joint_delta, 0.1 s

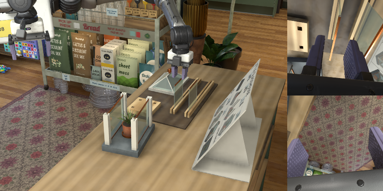R joints 102 8 -86 82 -79 97 -104, 516 50 390, 0 0 -100, 0 -100 0, 94. L joints 43 95 -64 98 91 -69 -40, 352 624 159, 0 0 -100, 68 73 0, 32. Torso joints 596. Base. Camera 1707 65 840, -85 25 -47, 29 96 -1

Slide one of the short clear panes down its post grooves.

L496495497495497507500500 B500500500
